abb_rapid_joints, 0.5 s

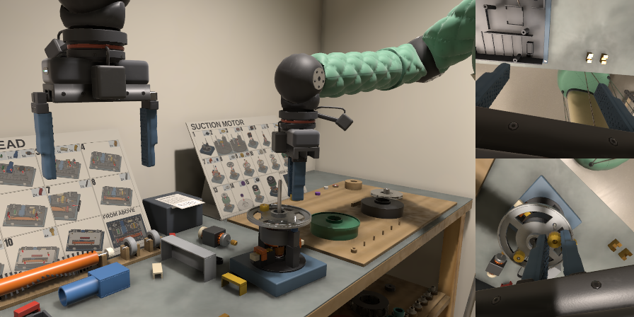R joints 65 28 -98 123 60 -86 -143, 487 34 1002, 0 0 -100, -87 49 0, 17. L joints 50 85 -72 138 71 -78 55, 456 406 1107, 0 0 -100, 0 -100 0, 110. Torso joints 930. Base. Camera -29 580 1204, 77 -61 -18, -62 -79 1
T_ROB_R: MoveAbsJ [65.2,28.2,-98.4,123.4,60.4,-85.9,-142.7], vmax, fine, tool0;
T_ROB_R: g_MoveTo 16.9;
T_ROB_L: MoveAbsJ [49.9,85.3,-72.3,138.4,70.6,-77.8,54.8], vmax, fine, tool0;
T_ROB_L: g_MoveTo 110.0;
Set_torso [930.1];
Set_base [0.0,0.0,0.0];

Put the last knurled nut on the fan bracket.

T_ROB_R: MoveAbsJ [64.3,28.1,-99.1,122.5,59.2,-85.1,-143.0], vmax, fine, tool0;
T_ROB_R: g_MoveTo 0.0;
